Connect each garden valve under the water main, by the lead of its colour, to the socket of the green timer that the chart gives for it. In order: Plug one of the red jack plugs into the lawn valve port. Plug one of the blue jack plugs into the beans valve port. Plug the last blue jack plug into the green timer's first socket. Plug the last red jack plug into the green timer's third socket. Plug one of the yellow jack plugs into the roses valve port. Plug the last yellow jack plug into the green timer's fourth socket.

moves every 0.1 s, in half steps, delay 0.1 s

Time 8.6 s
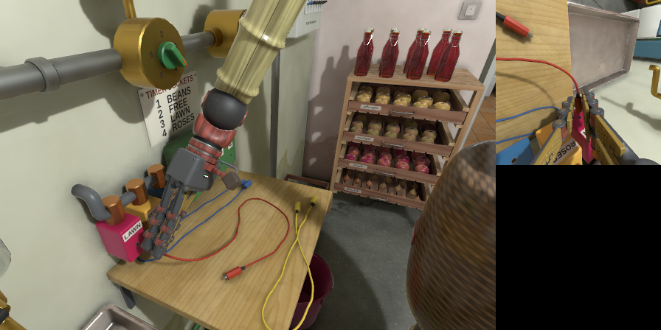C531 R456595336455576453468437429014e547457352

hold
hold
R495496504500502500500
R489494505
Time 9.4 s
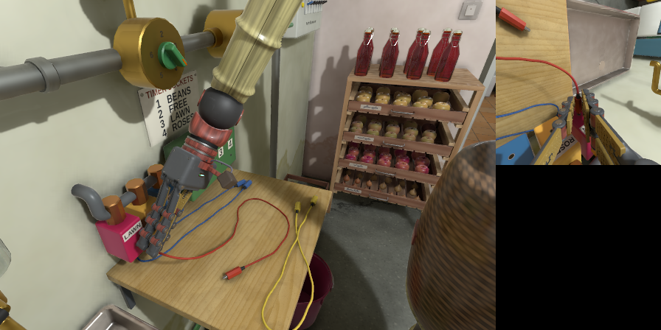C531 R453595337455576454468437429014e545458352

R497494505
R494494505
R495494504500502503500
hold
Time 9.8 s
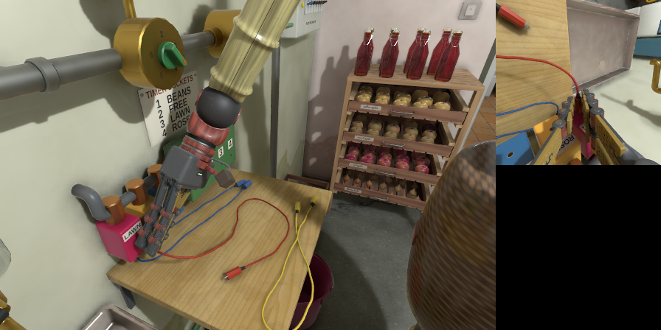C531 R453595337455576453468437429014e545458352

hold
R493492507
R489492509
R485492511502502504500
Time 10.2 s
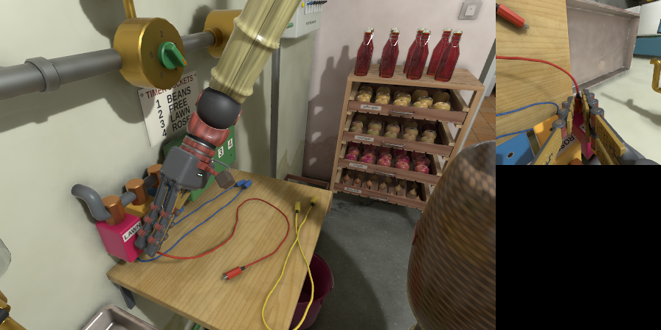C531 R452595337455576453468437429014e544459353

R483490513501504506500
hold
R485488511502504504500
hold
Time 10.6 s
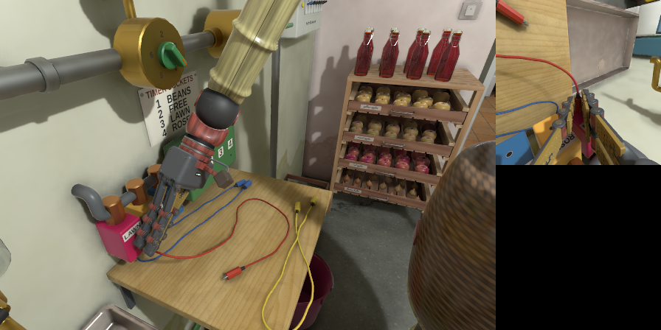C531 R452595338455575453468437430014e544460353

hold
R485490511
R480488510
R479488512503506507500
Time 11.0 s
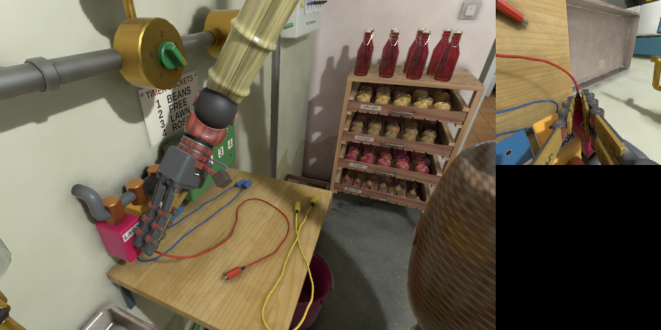C531 R451595338455576453468437429014e543460353

R476486513
R475486514
hold
hold
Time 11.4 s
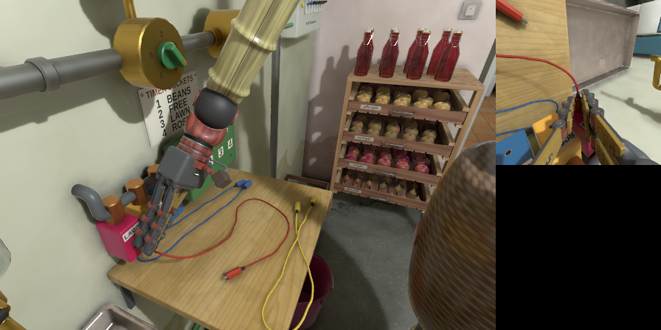C531 R451595338454576453468437430014e543460353

R488490506502502504500
R500494503502500501500
R506494499
R508494499
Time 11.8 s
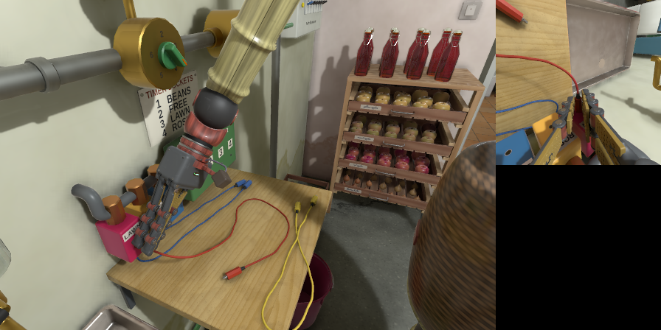C531 R451595338455576453468437429014e544459353

R508494499500500500500
hold
hold
R504494501500500500511
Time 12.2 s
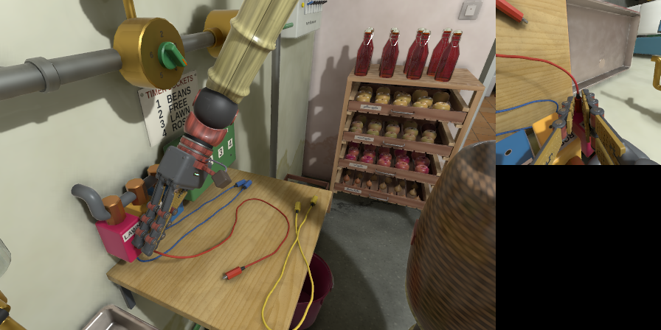C531 R451595338454576454468437429014e544459352

R502494501
R500494503
hold
hold
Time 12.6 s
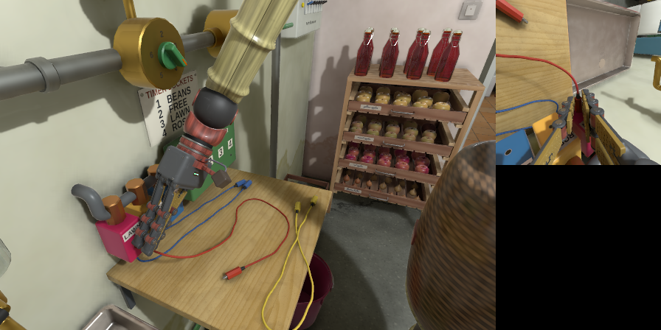C531 R451595338455576454468437429016e544459353

hold
R503498500
hold
hold
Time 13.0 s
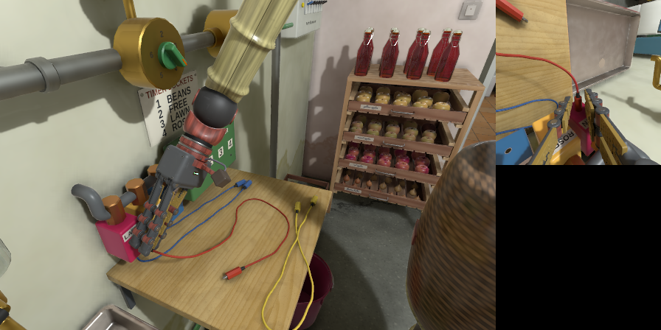C531 R451595338455576454468437429025e544459353

hold
R519484504
R533474506
R528478505
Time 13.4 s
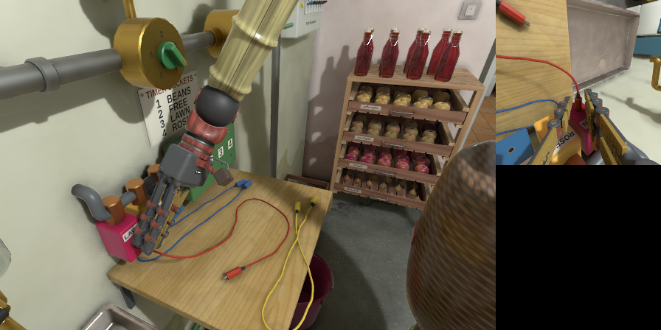C531 R454593339454576454468437429025e547456353

hold
R503498500
hold
hold
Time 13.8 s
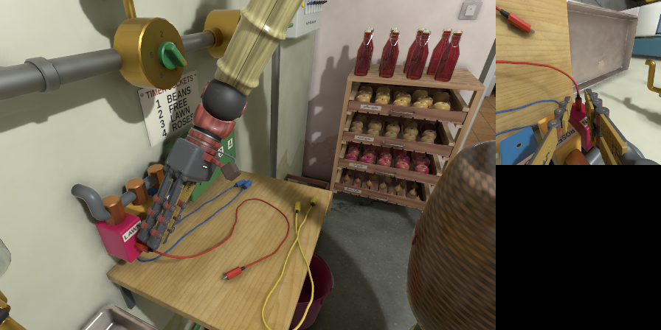C531 R455592339455576454468437429025e547456353

hold
hold
R506496499
R528490495
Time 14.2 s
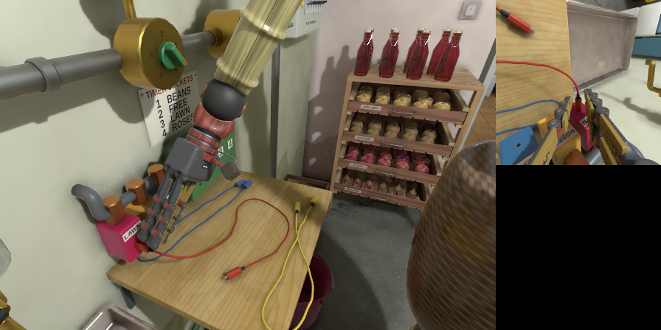C531 R455592339455576454468437429025e548455353

R552482496500502500500
R560484519502518494500
R555494547504534488500
R541504566506542482500
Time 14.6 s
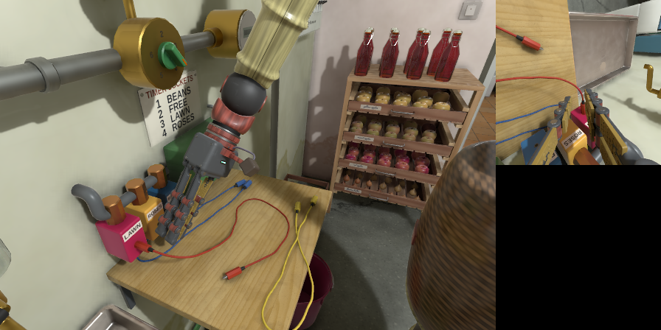C531 R466590343452578461456440433025e556449352

R531510574505548479500
R527510576507550480500
R528508574508550479500
R529506573508550479500
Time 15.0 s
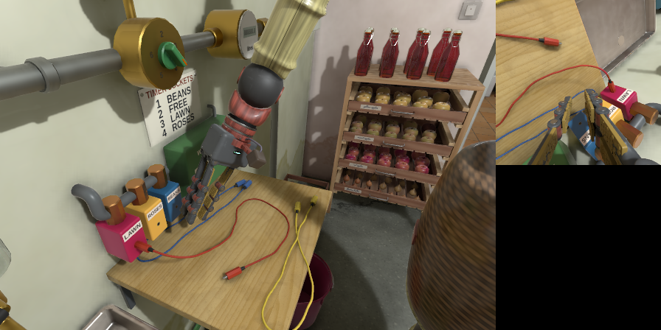C531 R472593359454587481427451452025e558444353

R528508571507550480500
R525508565507546480500
R524508559507542483500
R520508551506538485500
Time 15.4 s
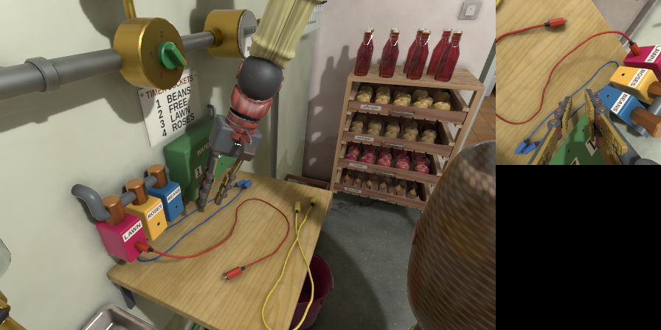C531 R477594373464593500409464478025e551438356

R519506543505530486500e458492514
R516506539505528489500
R521504540505528489500
R521506542505532489500
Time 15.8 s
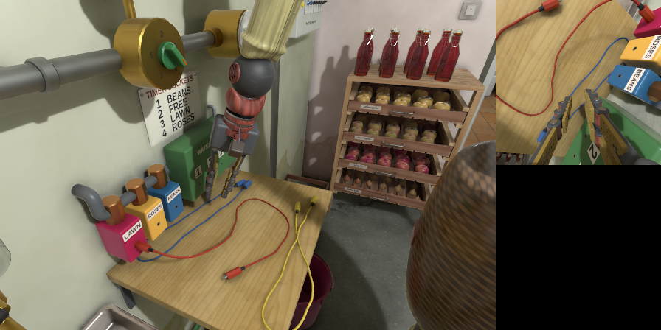C531 R480595379472596508404472494025e546436357

R527508559506540485500
R530510578508550481500
R535506596511560478500
R536506597512560477500
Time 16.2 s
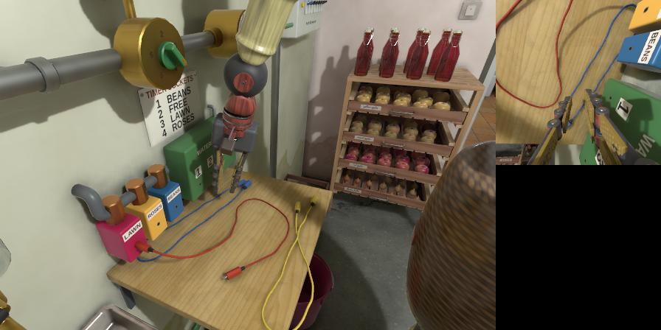C531 R485598391486598517404483521025e544439361

R526514577510548483500
R515526558508536489500
R502532538507522497500
R493532520505510503500
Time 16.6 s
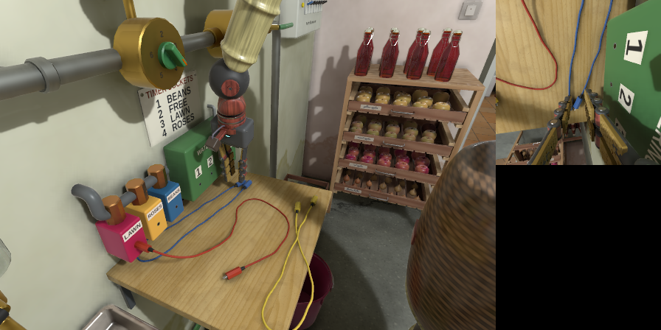C531 R487604405500597524412488546025e539447366

R495522507505502503500
hold
hold
R497510500502500504500
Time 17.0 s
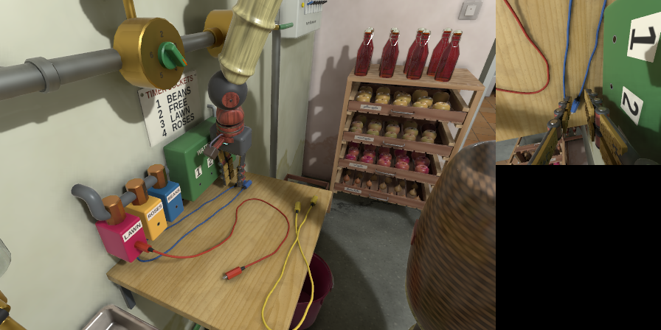C531 R487606405499597526412487546025e537449366

R494524501
R500524500500498497500
R506512499496498492500
R515502496494500488500
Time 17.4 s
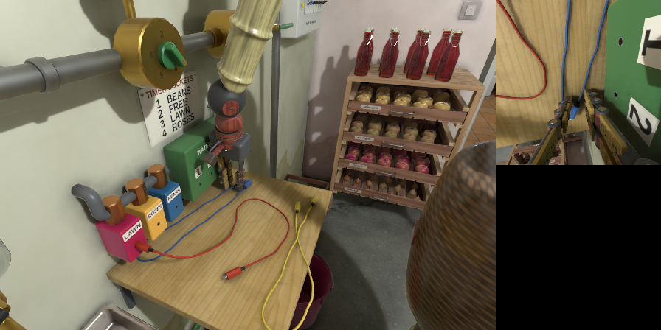C531 R486611405501597525412489545025e535453367

R522498494492500487500
R523498499492500487500
R523498506494500488500
R518498516
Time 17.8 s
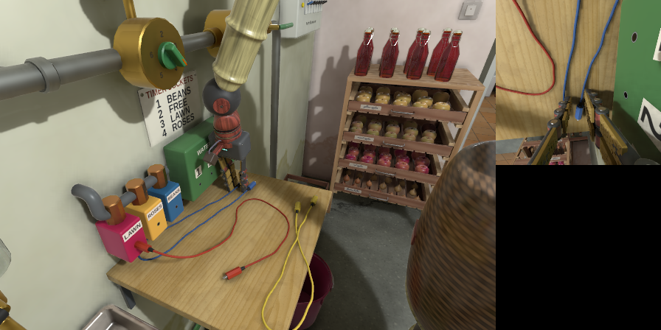C531 R490611405510597520411499546025e534454369

R518500520
R511502515
hold
hold
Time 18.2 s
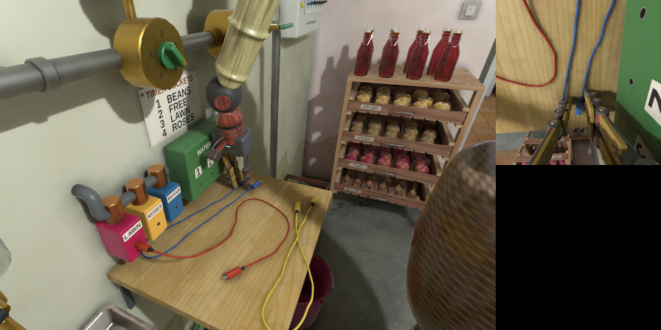C531 R491611408510597520411500546025e535454371

hold
hold
hold
R504500501
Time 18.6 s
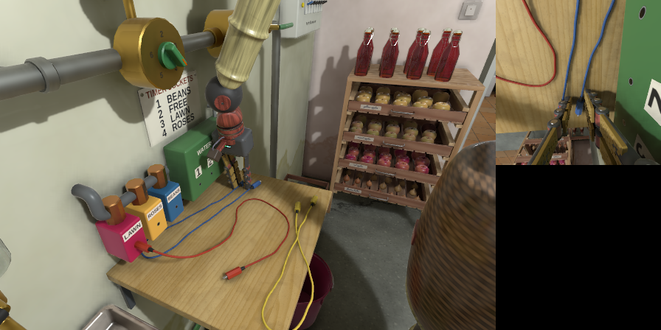C531 R491611408510597520411500546025e535454371

hold
R505500503500502500500
R509500509500504500500
R511500513500504500476
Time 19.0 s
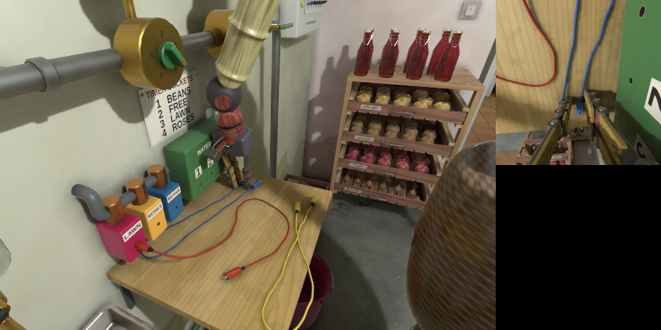C531 R492611409510598519412500547025e536454371

hold
R505498503501502498500
hold
hold
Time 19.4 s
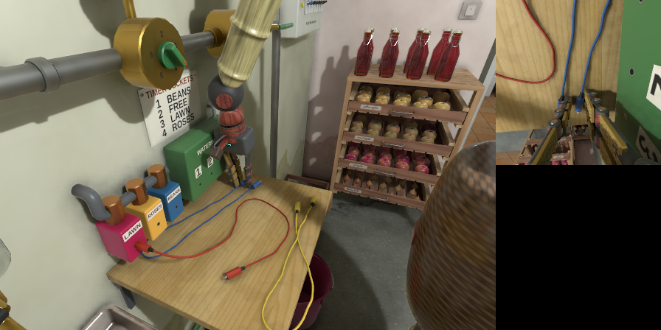C531 R492611410511597520412500548021e536454372

hold
hold
hold
hold
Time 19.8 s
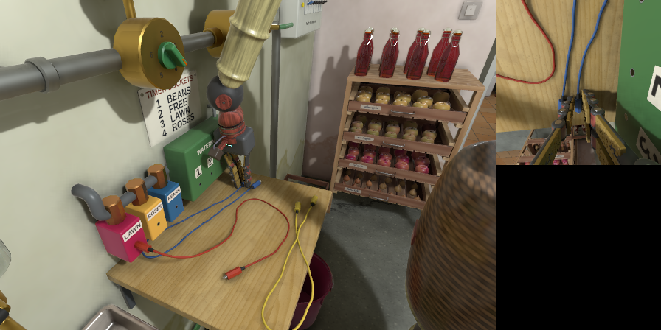C531 R493611410511597520412500548014e536454372

hold
hold
hold
hold
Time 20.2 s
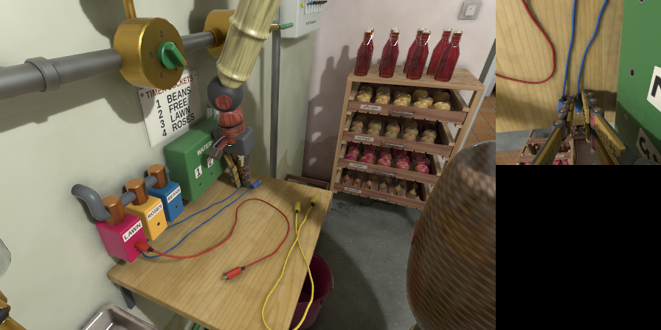C531 R493611410511597520412500548014e536454372

hold
R504476498502498504500
R503454495503496510500
R500446483501486513500
